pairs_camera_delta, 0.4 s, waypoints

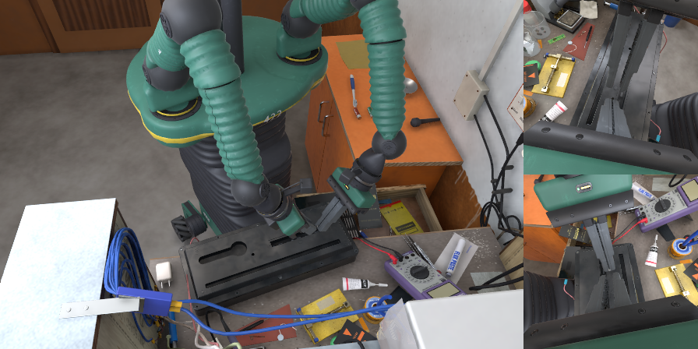R 110 123 950, 51 38 78, 42 68 -60, 11. L 151 124 979, -47 74 49, -43 -67 60, 1. Base. Camera 942, 0 -63 -77

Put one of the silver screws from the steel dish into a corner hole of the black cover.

R: position x=+15 y=+8 z=+17 rotation rx=+0.0 ry=+0.0 rz=+0.0 | L: position x=+2 y=+0 z=+0 grip=-1 | base forward=+0 left=+0 turn_left=+0.0
